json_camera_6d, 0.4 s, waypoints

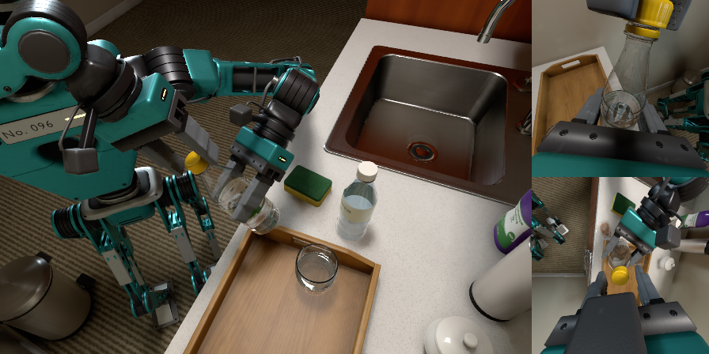R -102 -25 452, 49 50 72, 87 -25 -42, 51. L -58 45 533, -51 86 8, -59 -42 69, 57. Camera 616, -6 -62 -78
{"right": {"position": [-0.102, -0.025, 0.452], "rotation": [0.028, -0.832, 0.554, 0.873, -0.250, -0.419], "gripper": 0.051}, "left": {"position": [-0.058, 0.045, 0.533], "rotation": [-0.625, -0.304, -0.719, -0.590, -0.419, 0.690], "gripper": 0.057}}

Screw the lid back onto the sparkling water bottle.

{"right": {"position": [-0.107, -0.031, 0.445], "rotation": [0.029, -0.832, 0.554, 0.873, -0.249, -0.420], "gripper": 0.051}, "left": {"position": [-0.058, 0.044, 0.533], "rotation": [-0.626, -0.303, -0.718, -0.589, -0.420, 0.690], "gripper": 0.052}}
